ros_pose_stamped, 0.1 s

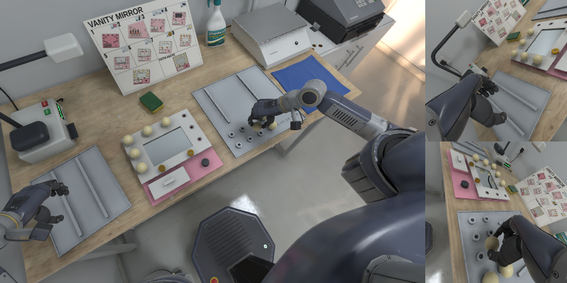R 401 -252 955, 0 0 -100, 69 73 0, 17, tips 15 23 124, 16 67 125, 6 44 66, -10 41 59, -21 40 54. L 416 420 1043, 0 0 -100, -94 34 0, 52, tips 15 -14 124, 20 -79 125, 4 -81 126, -13 -81 122, -28 -82 109. Base. Camera 153 118 1611, 37 -24 -90, -49 -87 3
right_pose: {position: {x: 0.4011, y: -0.2516, z: 0.9546}, orientation: {x: -0.370, y: -0.929, z: 0.001, w: 0.000}}
right_gripper: {position: 0.0174}
right_thumb: {thumb_x: 0.0147, thumb_y: 0.0232, thumb_z: 0.1240}
right_index: {index_x: 0.0161, index_y: 0.0672, index_z: 0.1252}
right_middle: {middle_x: 0.0064, middle_y: 0.0440, middle_z: 0.0664}
right_ring: {ring_x: -0.0095, ring_y: 0.0406, ring_z: 0.0588}
right_little: {little_x: -0.0211, little_y: 0.0398, little_z: 0.0536}
left_pose: {position: {x: 0.4156, y: 0.4199, z: 1.0433}, orientation: {x: 0.575, y: -0.818, z: 0.002, w: 0.000}}
left_gripper: {position: 0.0516}
left_thumb: {thumb_x: 0.0149, thumb_y: -0.0135, thumb_z: 0.1245}
left_index: {index_x: 0.0205, index_y: -0.0794, index_z: 0.1248}
left_middle: {middle_x: 0.0044, middle_y: -0.0807, middle_z: 0.1258}
left_ring: {ring_x: -0.0128, ring_y: -0.0806, ring_z: 0.1216}
left_little: {little_x: -0.0278, little_y: -0.0823, little_z: 0.1094}
base: {forward: 0.0000, left: 0.0000, turn_left: 0.000}

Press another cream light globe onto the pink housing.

right_pose: {position: {x: 0.4382, y: -0.2114, z: 0.9606}, orientation: {x: -0.371, y: -0.929, z: 0.001, w: 0.000}}
right_gripper: {position: 0.0029}
right_thumb: {thumb_x: 0.0173, thumb_y: 0.0457, thumb_z: 0.1179}
right_index: {index_x: 0.0187, index_y: 0.0457, index_z: 0.1182}
right_middle: {middle_x: 0.0064, middle_y: 0.0440, middle_z: 0.0640}
right_ring: {ring_x: -0.0096, ring_y: 0.0411, ring_z: 0.0577}
right_little: {little_x: -0.0207, little_y: 0.0396, little_z: 0.0527}
left_pose: {position: {x: 0.4169, y: 0.4203, z: 1.0425}, orientation: {x: 0.575, y: -0.818, z: 0.003, w: 0.001}}
left_gripper: {position: 0.0513}
left_thumb: {thumb_x: 0.0148, thumb_y: -0.0138, thumb_z: 0.1244}
left_index: {index_x: 0.0205, index_y: -0.0796, index_z: 0.1248}
left_middle: {middle_x: 0.0044, middle_y: -0.0806, middle_z: 0.1258}
left_ring: {ring_x: -0.0127, ring_y: -0.0807, ring_z: 0.1217}
left_little: {little_x: -0.0277, little_y: -0.0821, little_z: 0.1094}
